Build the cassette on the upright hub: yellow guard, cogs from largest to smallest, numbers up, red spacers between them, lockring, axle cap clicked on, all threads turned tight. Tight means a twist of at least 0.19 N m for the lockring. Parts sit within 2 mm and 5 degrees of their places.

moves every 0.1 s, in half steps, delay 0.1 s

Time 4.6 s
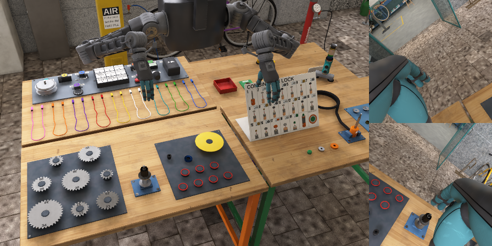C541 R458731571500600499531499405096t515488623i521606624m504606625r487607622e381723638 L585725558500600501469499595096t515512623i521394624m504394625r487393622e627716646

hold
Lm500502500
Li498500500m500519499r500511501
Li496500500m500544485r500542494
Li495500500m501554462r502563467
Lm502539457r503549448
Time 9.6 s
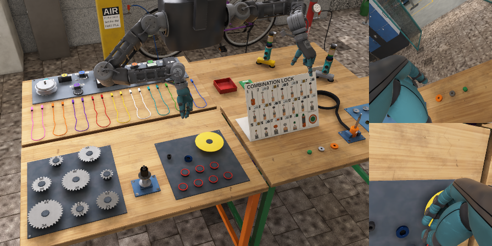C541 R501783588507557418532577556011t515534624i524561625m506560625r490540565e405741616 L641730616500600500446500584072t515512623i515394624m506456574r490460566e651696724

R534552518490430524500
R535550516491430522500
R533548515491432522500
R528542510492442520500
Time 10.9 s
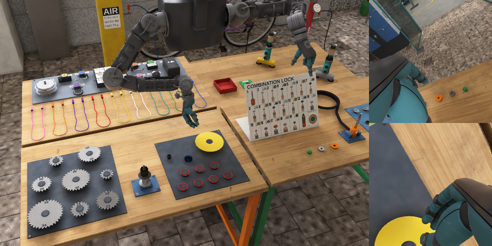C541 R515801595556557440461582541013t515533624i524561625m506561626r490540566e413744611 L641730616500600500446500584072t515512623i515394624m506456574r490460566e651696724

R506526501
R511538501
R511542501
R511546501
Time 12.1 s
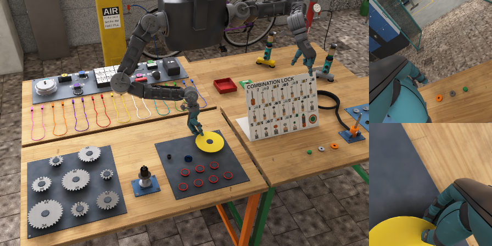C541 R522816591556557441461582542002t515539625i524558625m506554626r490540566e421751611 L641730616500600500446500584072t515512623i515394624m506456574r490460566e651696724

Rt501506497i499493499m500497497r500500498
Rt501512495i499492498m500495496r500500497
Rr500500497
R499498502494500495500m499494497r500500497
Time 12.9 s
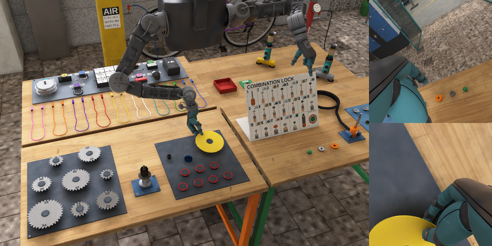C541 R523814591561547436468588534000t515540623i524554625m506553625r490540560e417751614 L641730616500600500446500584072t515512623i515394624m506456574r490460566e651696724

R502482496478500477500r500501498
R504476497478500477500
R504472497477500479500
R503466499480500483500t502511496r500501498
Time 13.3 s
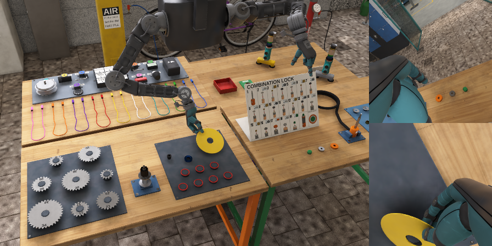C541 R523809591566526430482596520000t515540624i524554624m506553624r490541558e412751618 L641730616500600500446500584072t515512623i515394624m506456574r490460566e651696724

R500464500485500485500
R500462500488500489500
R500468500491500491500
R500482500
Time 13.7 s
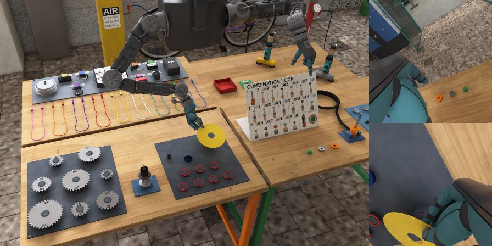C541 R523801590568512428492599509000t515540624i524554624m506553624r490542556e409750620 L641730616500600500446500584072t515512623i515394624m506456574r490460566e651696724

hold
hold
hold
R486494488500502500500
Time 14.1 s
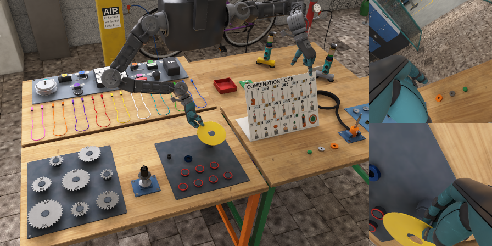C541 R523799590568511428493599508000t515540624i524554624m506553624r490542556e409750620 L641730616500600500446500584072t515512623i515394624m506456574r490460566e651696724

R469490473499506502500
R448482452499512502500
R434478440501514503500
R423476432501516503500t501511496i499496499m500497499r500501500
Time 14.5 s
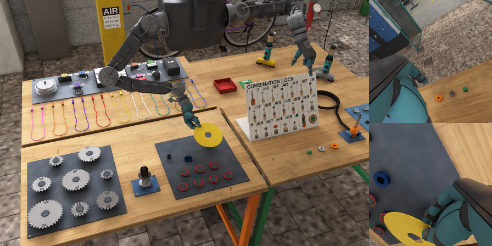C541 R516797584564511424493599508000t515540624i524554624m506552624r490542556e402743620 L641730616500600500446500584072t515512623i515394624m506456574r490460566e651696724

R417474427498518504500
R417474427498518504500
R418474428501518503500
R418474428501518503500
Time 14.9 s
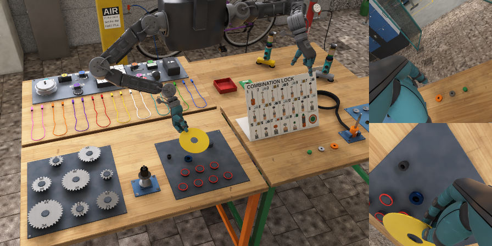C541 R498792569554512417491599509000t515540624i523554625m506553625r490543556e393731622 L641730616500600500446500584072t515512623i515394624m506456574r490460566e651696724

R418474428500518504500
R419474426498518504500
R419474426499518502500
R418474428499518502500
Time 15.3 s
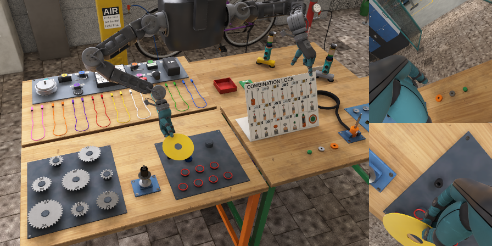C541 R481786553543513411490599510000t515540624i523554625m506553625r490543556e388721624 L641730616500600500446500584072t515512623i515394624m506456574r490460566e651696724

R417474427500518504500
R417478427500518504500
R419486426499518502500
R424506433499518502500
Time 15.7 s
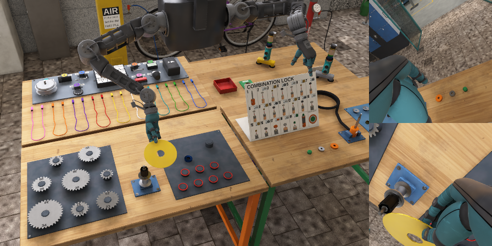C541 R463781538531514406490599512000t515540624i523554625m506553625r490543556e385715626 L641730616500600500446500584072t515512623i515394624m506456574r490460566e651696724

R436524441496514503500
R461538466499510502500
R486542488500504500500
R498528499
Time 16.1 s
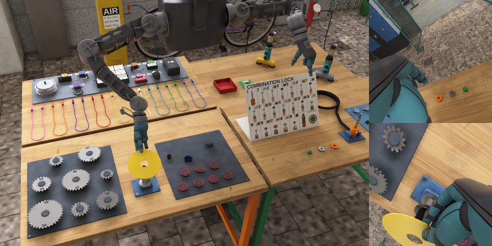C541 R451787528522514403490599512000t515540624i523554625m506553625r490543556e386718625 L641730616500600500446500584072t515512623i515394624m506456574r490460566e651696724

hold
hold
hold
R503506499
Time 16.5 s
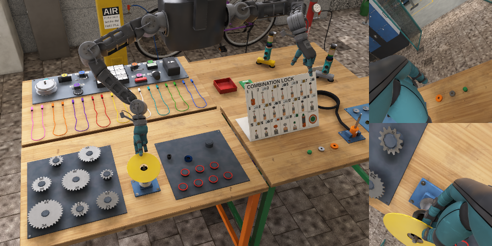C541 R451789528522514403490599512000t515540624i523554625m506553625r490543556e387718624 L641730616500600500446500584072t515512623i515394624m506456574r490460566e651696724

R502512496
R501514498
R500512500t500511496i499496498m500497499
R500508504
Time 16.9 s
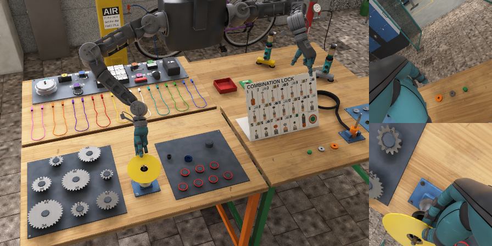C541 R451791528522514403490599512000t515540624i523554625m506553625r490543556e387720624 L641730616500600500446500584072t515512623i515394624m506456574r490460566e651696724

R499504506
R499504506
R497506505
hold
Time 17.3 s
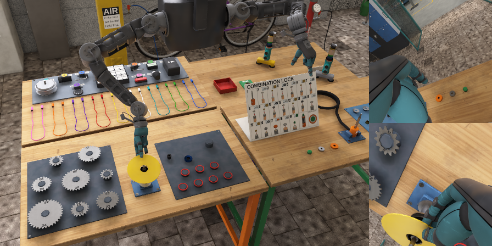C541 R451792528522513403490599511000t515540624i523554624m506553625r490543556e387720624 L641730616500600500446500584072t515512623i515394624m506456574r490460566e651696724

R498504504
hold
hold
R498506504
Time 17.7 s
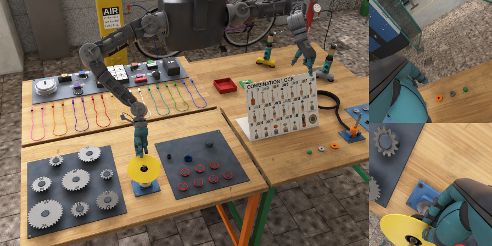C541 R451793528522513403490599511000t515540624i523554624m506553625r490543556e387720624 L641730616500600500446500584072t515512623i515394624m506456574r490460566e651696724

R498512504
R498516504
R499516502
R500520500
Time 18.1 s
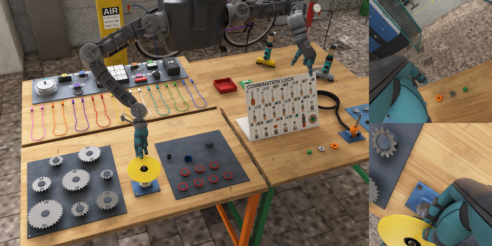C541 R451795529522513403490599511000t515541623i523554624m506553625r490543556e388721624 L641730616500600500446500584072t515512623i515394624m506456574r490460566e651696724

R500522500
R500524500
R500526500t501508498i499497499
R500526500t500503500i500499500m500499500
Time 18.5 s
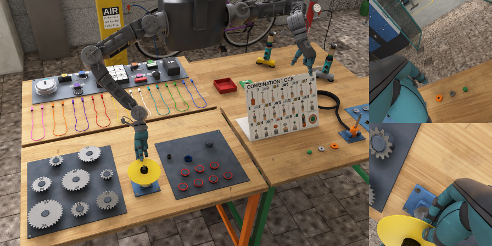C541 R451800529522514403490599512000t515541623i523554624m506553625r490543556e389724623 L641730616500600500446500584072t515512623i515394624m506456574r490460566e651696724

R500522500t500499500i500501500m500501500
R500512500t500497500i500503500m500503500
R500504500t500495500i500505500m500505500
R499500502t500494500i500506500m500507500r500498504
